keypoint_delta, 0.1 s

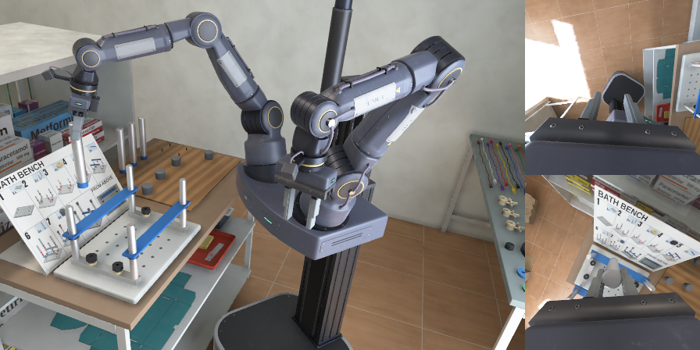R -475 495 1087, -23 97 -5, -22 0 98, 28. L 115 479 721, 0 100 0, -83 0 55, 42. Base. Camera 1618, 4 47 88, 100 -8 0

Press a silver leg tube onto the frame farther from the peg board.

R493489451499500519505500462 L500500500 B500500500
